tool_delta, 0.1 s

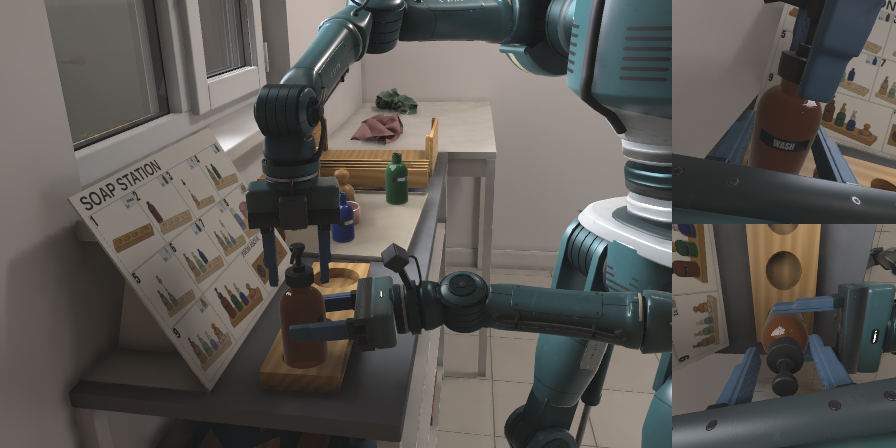R -62 328 707, 0 100 0, 100 0 5, 54. L -61 393 705, -99 12 8, 8 -1 100, 58. Base. Camera 1315, -2 35 94, 100 5 0

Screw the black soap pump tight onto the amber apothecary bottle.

R500500491500500489500 L500500500500500500490 B500500500
